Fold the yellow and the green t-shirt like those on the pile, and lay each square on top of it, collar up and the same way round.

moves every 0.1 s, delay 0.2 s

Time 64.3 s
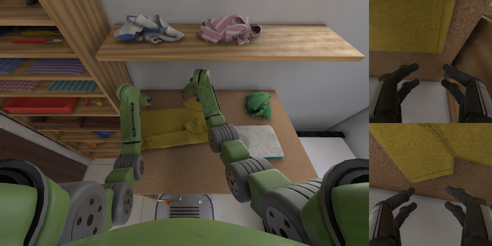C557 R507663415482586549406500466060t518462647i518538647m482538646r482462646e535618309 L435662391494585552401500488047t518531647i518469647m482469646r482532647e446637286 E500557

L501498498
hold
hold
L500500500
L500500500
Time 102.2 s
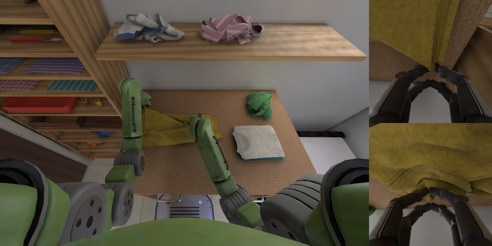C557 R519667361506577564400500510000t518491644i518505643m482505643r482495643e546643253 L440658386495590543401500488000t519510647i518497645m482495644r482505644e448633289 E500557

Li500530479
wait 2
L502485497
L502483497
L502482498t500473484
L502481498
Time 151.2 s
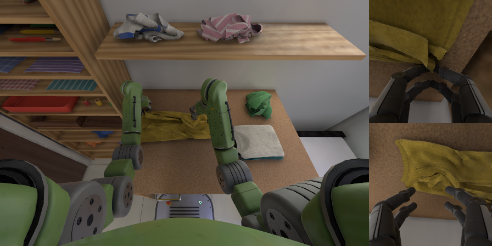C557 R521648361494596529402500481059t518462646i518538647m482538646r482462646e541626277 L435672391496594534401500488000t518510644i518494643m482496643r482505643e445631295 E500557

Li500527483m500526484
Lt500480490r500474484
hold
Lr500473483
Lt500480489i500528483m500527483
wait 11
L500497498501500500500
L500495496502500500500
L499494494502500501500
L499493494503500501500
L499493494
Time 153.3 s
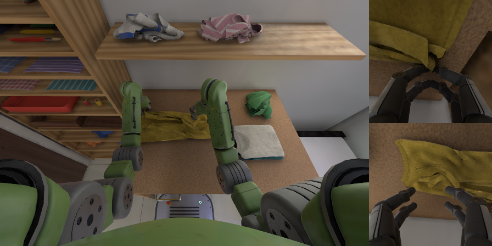C557 R521648360494596529402500481059t518462646i518538647m482538646r482462646e541626277 L435671390496593536401500488000t518509644i518494643m482496643r482505643e445632293 E500557

L498493495502500500500
hold
L500498498
hold
hold
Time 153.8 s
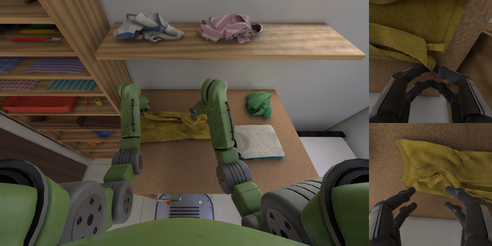C557 R521648360494596529402500481059t518462646i518538647m482538646r482462646e541626277 L434669388495592538401500488000t518509644i518494643m482496643r482505643e445633290 E500557

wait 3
L500496498
L500494497
L500493497
L501493497
L501493497
L500493496
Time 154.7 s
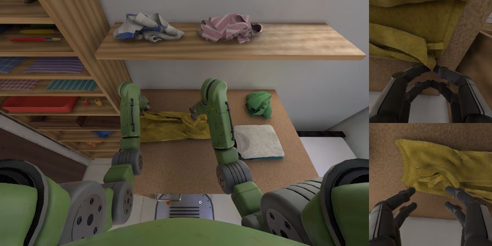C557 R521648360494596529402500481059t518462646i518538647m482538646r482462646e541626277 L435667387496592538401500488000t518509644i518494643m482496643r482505643e445633290 E500557

L500494497
hold
hold
hold
hold
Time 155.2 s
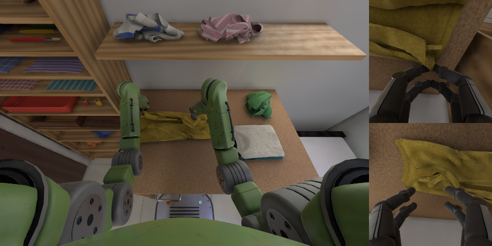C557 R521648360494596529402500481059t518462646i518538647m482538646r482462646e541626276 L435666387496592538401500488000t518509644i518494644m482496643r482505643e445633290 E500557

hold
L500495497
L500492496
L500491496
L500490496t500479489i500528482
L500489495
L500488495t500479488i500529482r500472483
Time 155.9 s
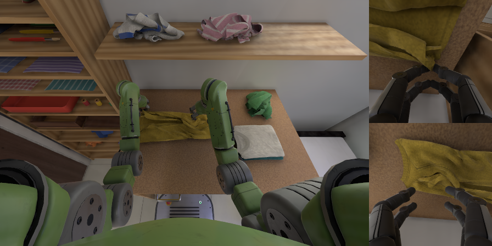C557 R521649360494596529402500481059t518462646i518538647m482538646r482462646e541626276 L435665385496592538401500488000t518509645i518494644m482496643r482505643e445633289 E500557

L500489496t500479488i500530481m500528483
hold
Lt500478487i500531480m500529482r500471482
L500492497
hold
L500490495501500501500
L500489493503500501500m500529481
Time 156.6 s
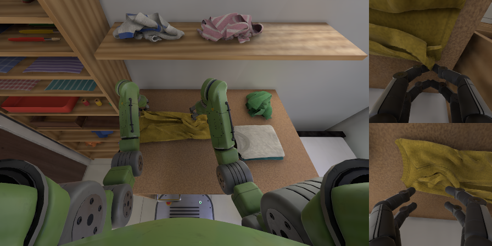C557 R521648360494596529402500481059t518462646i518538647m482538646r482462646e541626275 L435664385496592539401501488000t518509645i518494645m482496644r482505644e445633288 E500557

L501489493503500501500r500470481
L501489493503500501500
L501488493504500500500
L500487493504500500500i500531479m500530481
L500487492503500501500i500532478
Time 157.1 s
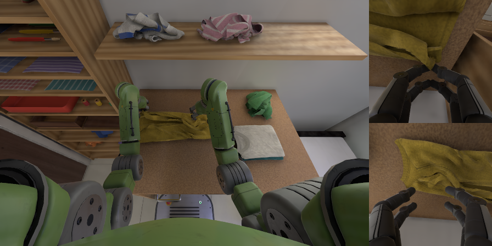C557 R521649360494596529402500481059t518462646i518538647m482538646r482462646e541626275 L435662383495590544401501487000t519507645i518493646m482496644r482505644e446635284 E500557

L501486492503501501500
L501486493t500479487
Li500533477m500530480
hold
hold
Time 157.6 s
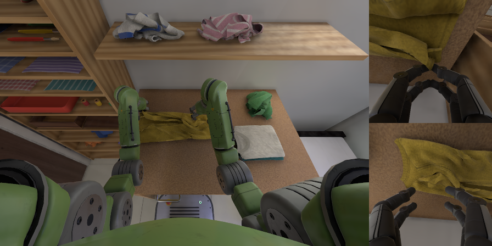C557 R521649359494596529402500481059t518462646i518538647m482538646r482462646e542626275 L436662381495588547401500488000t518507645i518493646m482496644r482506644e446636280 E500557

L500485493
L500483492
L501481492t500478487r500469480
L501480492
Li500535475
L500488495m500531480
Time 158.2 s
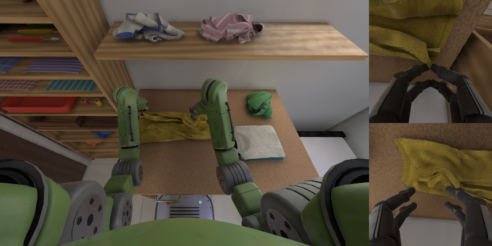C557 R521648359494596529402500481059t518462646i518538647m482538646r482462646e542626275 L436659380495588548401501488000t518507645i518492647m482496644r482505644e446636280 E500557

Li500536475
hold
hold
L501486494
L501485494r500468480
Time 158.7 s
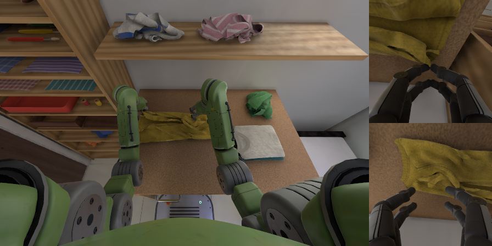C557 R521649359494596529402500481059t518462646i518538647m482538646r482462646e542626275 L436659380495588547401501488000t518506645i518491648m482496644r482506644e446636280 E500557

L501484493
L501484493i500537474
Lt500482489i500533477r500468479
hold
hold
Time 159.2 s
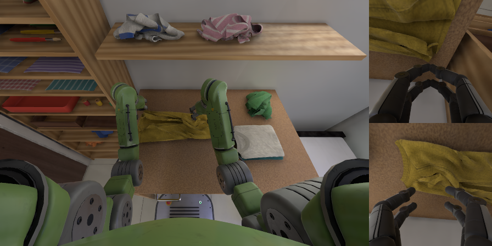C557 R521648361494595529402500481059t518462646i518538647m482538646r482462646e541626277 L435654380495588548401500488000t518503643i518494646m482496645r482505645e446635282 E500557

L500501501500500500500
hold
hold
Lt500488493i500525484m500524486r500476486
Lt500495497i500516491m500515492r500485492
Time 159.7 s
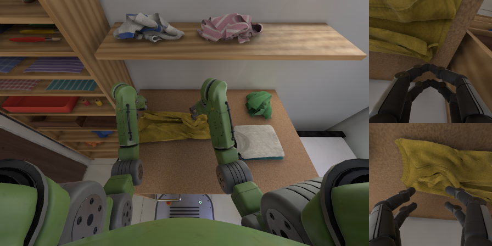C557 R521649360494596529402500481059t518462646i518538647m482538646r482462646e541626277 L435655380495588547401500488000t518503643i518494646m482496645r482505645e446635282 E500557

L500498500t500502500i500505497m500505498r500495498
L500497499t500505501i500500499m500500499r500500499
L501495497m500500499r500500499
L501495496t500503502i500499501m500498501r500501501
L501496497t500502502r500501502
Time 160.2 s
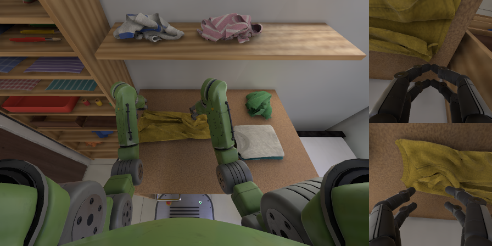C557 R521649361494596529402500481059t518462646i518538647m482538646r482462646e541626277 L435654379495588547401500488000t518509645i518494646m482494645r482508645e446635282 E500557

Lt500501501i500500501
L500498499t500498500i500501500m500501500r500498500
Li500502500m500502500r500497500
Lt500497501
L501500499499503501500t500504501i500493500m500494501r500506500
L503500499498509503500t500504500m500494500
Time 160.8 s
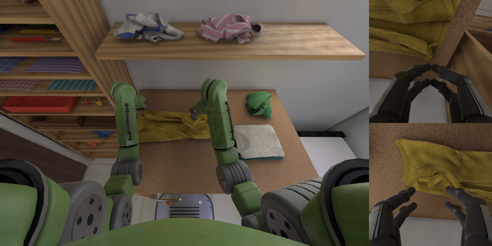C557 R521648361494596529402500481059t518462646i518538647m482538646r482462646e541626277 L435653379495588547401500488000t518508646i518494647m482493647r482507647e446635282 E500557

L505501500498514505500t500505500m500494500
L505501500497515505500t500504500i500495500m500495500r500504500
L505501500497515505500t500504500i500495500m500495500r500505500
L505500500497516506500t500503500
L505501499497516506500t500504500i500496500m500496500r500504500
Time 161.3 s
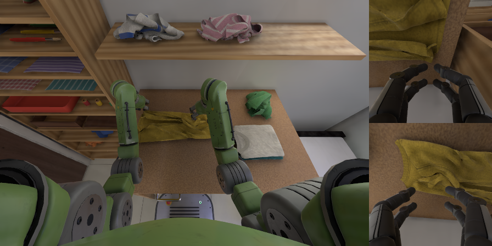C557 R521648361494596529402500481059t518462646i518538647m482538646r482462646e541626277 L437654379498590544401493511014t518515647i518485647m482485647r482515647e446634284 E500557

L505501499497515505500t500504500i500496500m500497500r500504500
L505501500497515505500t500505500i500496500m500496500r500504500
L505501500497515505500i500496500m500496500r500504500
L505501500497516505500t500504500i500496500m500495500r500504500
L505500500497515505500t500503500i500496500m500496500r500504500
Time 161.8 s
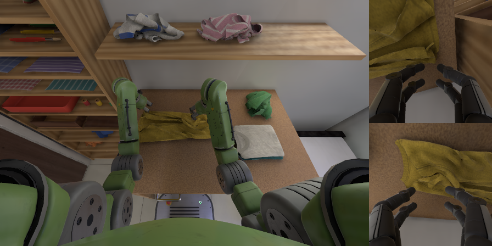C557 R521648361494595529402500481059t518462646i518538647m482538646r482462646e541626277 L440655379501592539409484539026t518521647i518479647m482479647r482521647e446633287 E500557

L504500500497515506500t500504500i500495500m500496500r500505500
L505501500497515505500t500504500i500496500m500496500r500504500
L505501500497516505500t500504500i500496500m500496500r500504500
L505501500497515505500t500504500i500496500m500495500r500504500
L505501499497515505500t500504500i500496500m500496500r500504500
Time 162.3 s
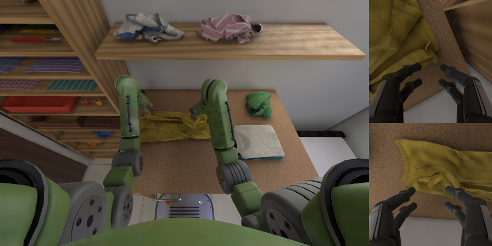C557 R521648361494595529402500481059t518462646i518538647m482538646r482462646e541626277 L443656380502594533428479566040t518528647i518473647m482473647r482528647e446631290 E500557

L505501499497515505500t500504500i500495500m500495500r500505500
L505501500497515506500t500504500i500496500m500496500r500504500
L505501500497515506500t500504500i500495500m500495500r500505500
L505500500497516505500t500504500i500496500m500496500r500504500
L505500500497516505500t500504500i500495500m500495500r500505500
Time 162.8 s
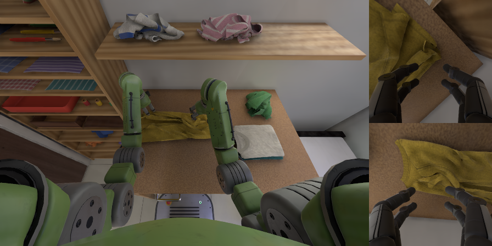C557 R521648361494595529402500481059t518462646i518538647m482538646r482462646e541626277 L445657380501596527449477583051t518534647i518467647m482467647r482533647e448629293 E500557

L505501500497515505500t500504500i500496500m500496500r500504500
L505501499497515505500t500504500i500495500m500495500r500505500
L505501499497515505500t500504500i500496500m500496500r500504500
L505501500498515505500t500504500i500495500m500495500r500505500
L504504503495512504500t500503500m500497500
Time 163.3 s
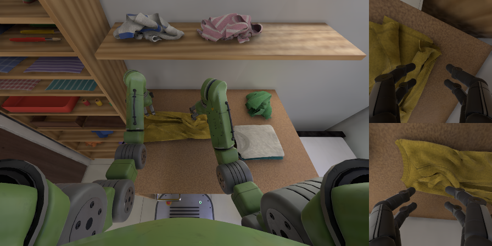C557 R521648361494595529402500481059t518462646i518538647m482538646r482462646e541626277 L447658380499598521477479595064t518540647i518460647m482460647r482540647e449628296 E500557

L501509508491506501500
L499512512488501499500
L498513513487500498500
L499509510490500499500
L500504504
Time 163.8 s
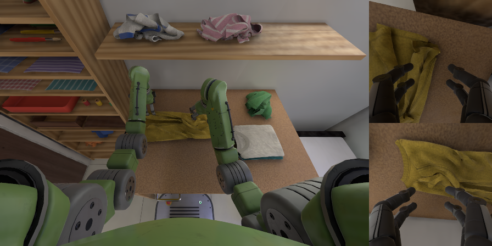C557 R521648360494595529402500481059t518462646i518538647m482538646r482462646e541626277 L448664385500600502488498599070t518543647i518457647m482458647r482543647e449620307 E500557

hold
hold
L500498498500500500500
hold
hold
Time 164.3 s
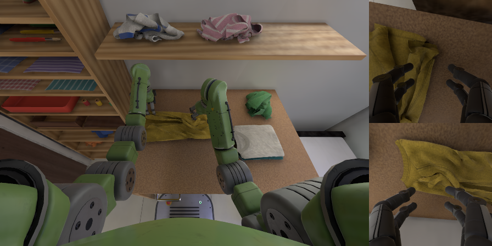C557 R521648360494595529402500481059t518462646i518538647m482538646r482462646e541626277 L448665386500600500488500599070t518543647i518457647m482458647r482543647e449618310 E500557

L502503496t500498500i500503500m500503500r500497500
L504507493t500494499i500509499m500509499r500491499
L505509491499500500500t500499500i500501500m500502500r500498500
L504508491t500493499i500509499m500509499r500491499
L504509491499500500500t500499500i500499500m500499500r500501500
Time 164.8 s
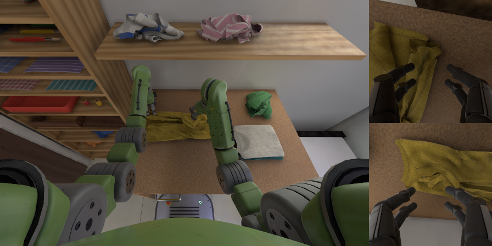C557 R521648360494596529402500481059t518462646i518538647m482538646r482462646e541626277 L449667383500600500488500599061t518539646i518462646m482463646r482538646e449620308 E500557

L504509492i500499500r500501500
L502507495i500497500
L501505498i500499500
L500504499
L500503499
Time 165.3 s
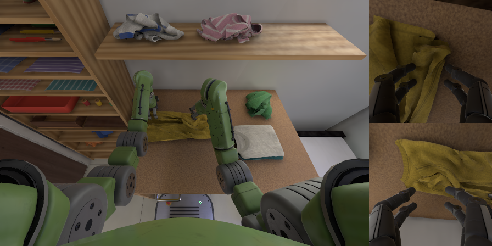C557 R521648360494596529402500481059t518462646i518538647m482538646r482462646e541626277 L450672381500600498487502599060t518538646i518462646m482462646r482538646e450623305 E500557

L500503499
L500503499
hold
L500501499
Lt500498500i500503500m500503500r500497500
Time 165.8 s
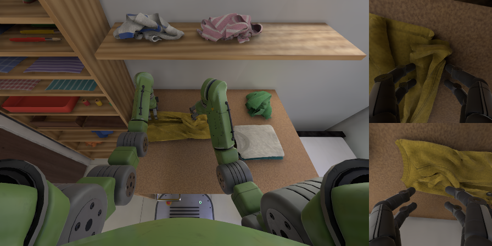C557 R521648360494595529402500481059t518462646i518538647m482538646r482462646e541626277 L450674381500600498488502599060t518538646i518462646m482462646r482538646e450623305 E500557

Lt500496500i500506500m500506500r500494500
Lt500498500i500502500m500502500r500498500
Lt500495499i500507499m500507499r500493499
Lt500498500i500503500m500503500r500498500
Lt500497500i500505500m500505500r500495500
Lt500491499i500514498m500514498r500486498
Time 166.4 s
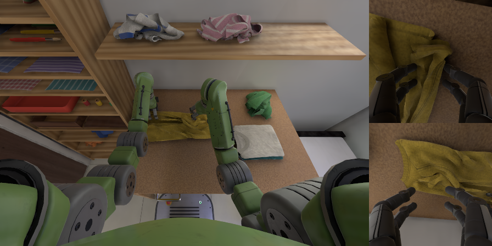C557 R521648361494595529402500481059t518462646i518538647m482538646r482462646e541626277 L450674381500600498488502599050t518532646i518467646m482466646r482531646e450623306 E500557

Lt500486497i500521495m500520496r500480495
Lt500488497m500517496
Lt500493500i500509499m500508499r500492499
Lt500498501i500501501m500501501r500499501
Lt500500501i500498502m500498502r500502502
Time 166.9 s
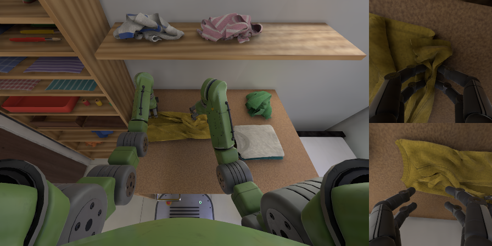C557 R521648360494596529402500481059t518462646i518538647m482538646r482462646e541626277 L450674381500600498488502599016t518518644i518486642m482485642r482513642e450623305 E500557

Lt500504501i500493502m500495502r500507502
Lt500508502i500489503m500491503r500512503
Lt500508502i500489503m500490502r500512503
Li500491502
Li500493501
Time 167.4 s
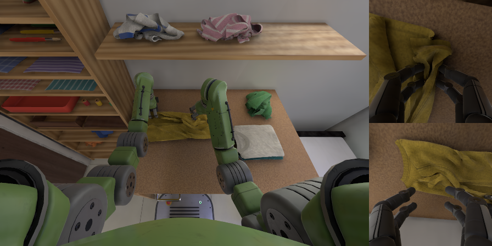C557 R521648360494596529402500481059t518462646i518538647m482538646r482462646e541626277 L450674381500600499488501599033t518526646i518477646m482476646r482524646e450623305 E500557

Lt500498500i500502500m500503500r500496499
Lt500493498i500509498m500509498r500490497
Lt500499500i500501500m500501500r500498500
Lt500496499i500505499m500505499r500495499
Lt500492498i500511497m500510497r500489497
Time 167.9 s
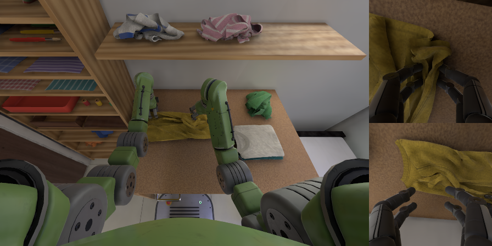C557 R521648360494595529402500481059t518462646i518538647m482538646r482462646e541626277 L450674381500600498488502599027t518522646i518479645m482479645r482520645e450623305 E500557

Lt500486495i500519493m500518493r500481493
Lt500481492i500526488m500526488r500474488
Lt500485495i500519492m500520492r500481492
Lt500487495i500516493m500520491r500481491
Lt500488495i500516493m500519492r500481491
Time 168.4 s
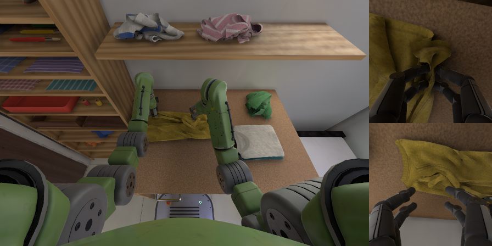C557 R521648360494595529402500481059t518462646i518538647m482538646r482462646e541626277 L450674381500600499488501599001t518511643i518493642m482491643r482508643e450623305 E500557

Lt500484493i500522489m500524488r500476488
hold
Lt500482491i500524487m500526485r500474485
Lt500480490i500525486m500528484r500473484
Lr500472484
Li500526485
Lt500480489r500472483
Lt500479489m500529483r500472483
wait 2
Li500527484
Lr500471483
hold
Lr500471482
hold
L500498498502500500500m500530482
L500495498505500500500
L501493498507500501500
L501492498508500501500
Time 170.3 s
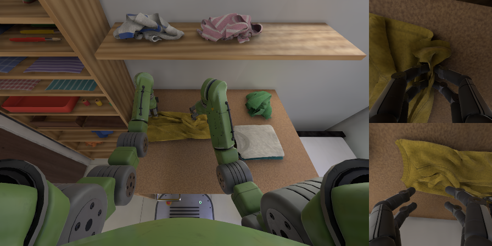C557 R521648360494596529402500481059t518462646i518538647m482538646r482462646e541626277 L450673381500600500488500599001t518510645i518493643m482491644r482507644e450625303 E500557

L500494498506500501500
L500497498503500500500
hold
hold
hold
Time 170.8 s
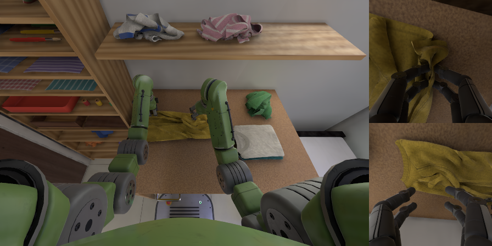C557 R521648361494595529402500481059t518462646i518538647m482538646r482462646e541626277 L450671381499599510488490599001t518510645i518493643m482491644r482507644e450628299 E500557

hold
hold
hold
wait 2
L501497498503500501500
L502495496506500501500
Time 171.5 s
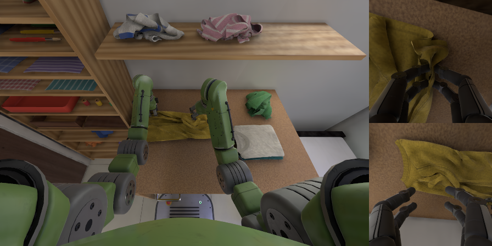C557 R521648360494596529402500481059t518462646i518538647m482538646r482462646e541626277 L450671381499599510488490599001t518510645i518493643m482491644r482507644e450628299 E500557

L503495495507500501500
L503495495507500501500
L503495495507500501500
L503495495507500501500
L503495496507500501500t500478488
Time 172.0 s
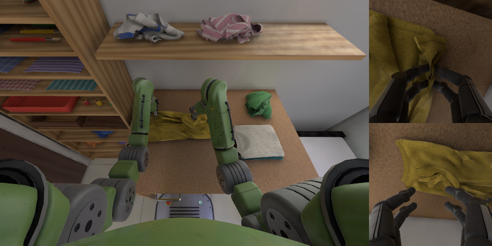C557 R521648361494596529402500481059t518462646i518538647m482538646r482462646e541626277 L452669379497598521488478597001t518510645i518494643m482491644r482507644e451632292 E500557

L502495496506500501500
L502496496504500500500
hold
hold
hold
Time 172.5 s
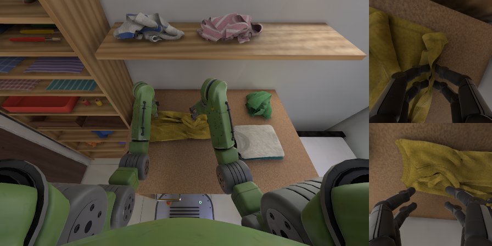C557 R521648360494596529402500481059t518462646i518538647m482538646r482462646e541626277 L452667378497595530488470595001t518511645i518494643m482491644r482508644e451635287 E500557

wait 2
L502497498
L503495496
L504494496
L505494496
L505493496
L505493495
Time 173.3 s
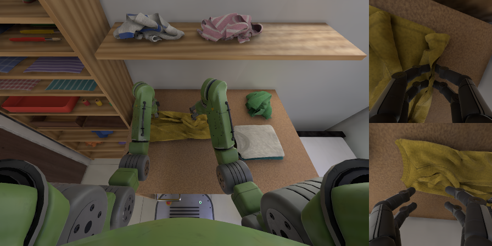C557 R521648360494596529402500481059t518462646i518538647m482538646r482462646e541626276 L454666377497595530488470595001t518511645i518494643m482491644r482508644e452635287 E500557

L504494496i500526484
Lr500470481
Lt500476487i500526484
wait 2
L499496500503500501500m500530482
L494496502506500501500
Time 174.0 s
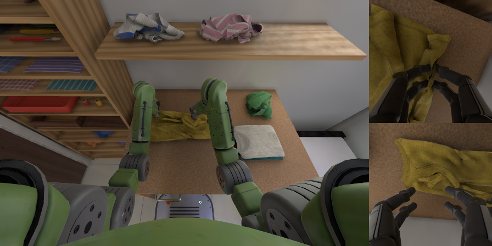C557 R521648360494596529402500481059t518462646i518538647m482538646r482462646e542626276 L454665376497595530488470595001t519512646i518495643m482491644r482507644e452635286 E500557

L491497502507499501500
L491497503507499502500
L490498504507500502500
L489499504507500501500
L489499504507500501500
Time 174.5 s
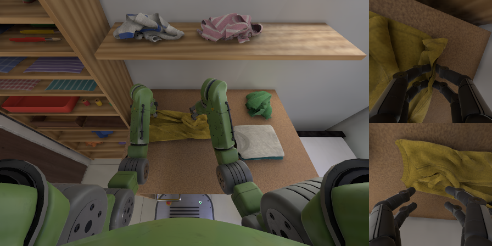C557 R521648360494595529402500481059t518462646i518538647m482538646r482462646e541626277 L450665379496592539488461591000t518512646i518495643m482491644r482508644e451638283 E500557

L490500504507500501500
L489499504507499501500
L490499504507499501500
L494499502505500501500
hold
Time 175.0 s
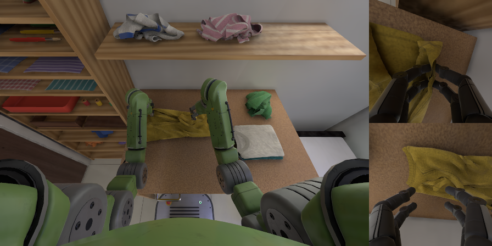C557 R521648361494596529402500481059t518462646i518538647m482538646r482462646e541626277 L444665382494587549489450586000t518512646i518495643m482491644r482508644e449640279 E500557

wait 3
L500499499
hold
L500498498
L500495497
L501493496
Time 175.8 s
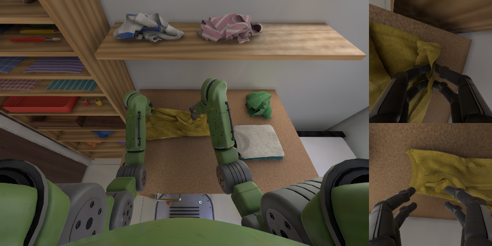C557 R521648361494596529402500481059t518462646i518538647m482538646r482462646e541626277 L443665382494585552489448584000t518512646i518495643m482491644r482508644e449641278 E500557

L501493495
L500493495
L500492496
L500492495
L501492495
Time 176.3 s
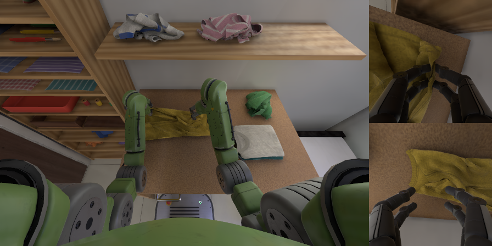C557 R521648361494596529402500481059t518462646i518538647m482538646r482462646e541626277 L443662381494585552489448584000t518512646i518495643m482492644r482508644e449640278 E500557

L501491495
L501490495
L501491495
Li500527483
Lm500530482r500469481
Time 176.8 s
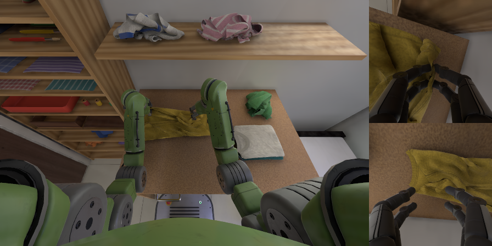C557 R521648360494596529402500481059t518462646i518538647m482538646r482462646e541626276 L444660379495585552489448585000t518511646i518495643m482492644r482508644e449640276 E500557

hold
hold
Lt500475486
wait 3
L501492496m500531482
L501490495
L501489494
L501489494i500528482m500531481r500468480
L501490495
